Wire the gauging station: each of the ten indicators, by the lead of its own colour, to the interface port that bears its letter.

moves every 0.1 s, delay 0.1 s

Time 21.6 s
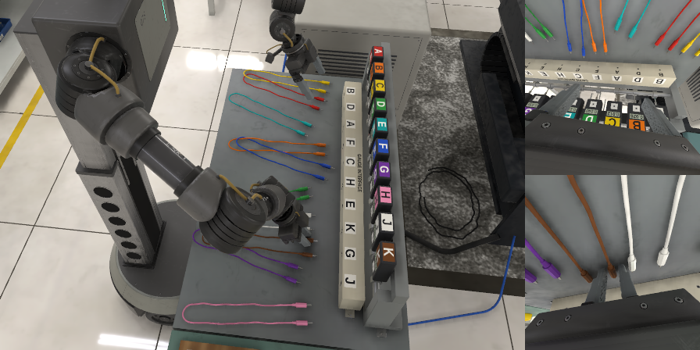C553 R535789409550587494512500599015e488686365 L544737513551584481535500594110e519651582

hold
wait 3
R496494501
R492486501e500491494
R488475502e500485491
R490469503e502482492
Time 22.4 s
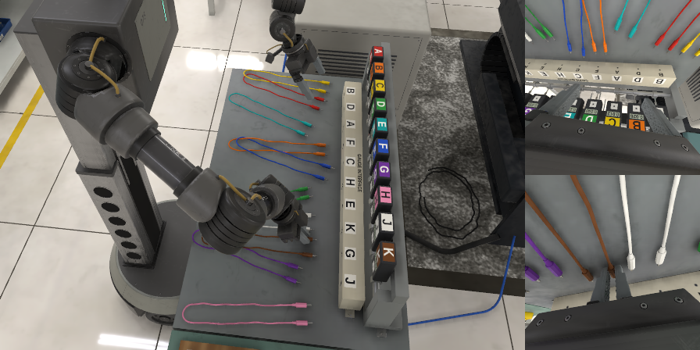C553 R534787410550586494512500599011e488685364 L544737513551584481535500594110e519651582

R507475506e507486501
R527488507e512493512
R538504507500500501500e514500519
R537513504e511505519
R527513501e507506514
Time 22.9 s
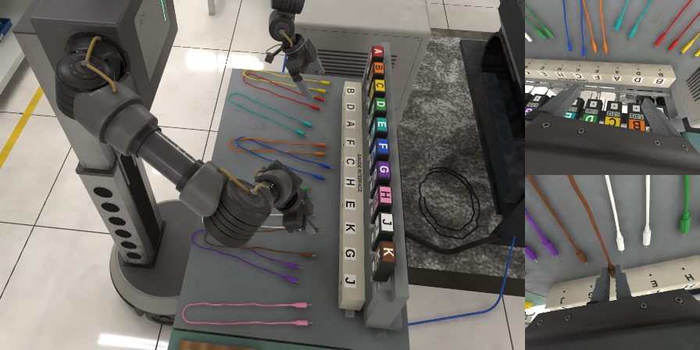C553 R540779412550587494512500599011e491680366 L543737513551584481535500594110e519651582

R517507499e504504509
R508502498
R504501499
hold
hold
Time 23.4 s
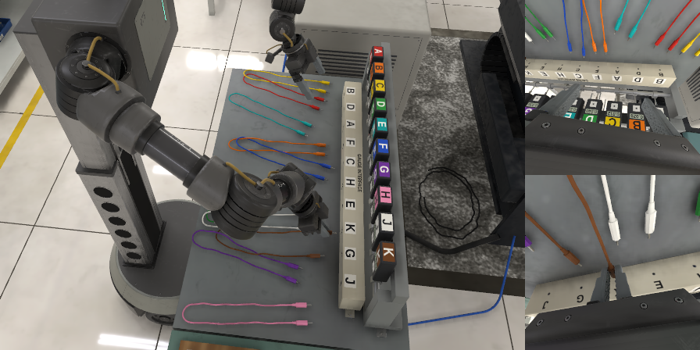C553 R548783412549587494512500599011e494682370 L544737513551584481535500594110e519651582

hold
R500500500
hold
hold
hold
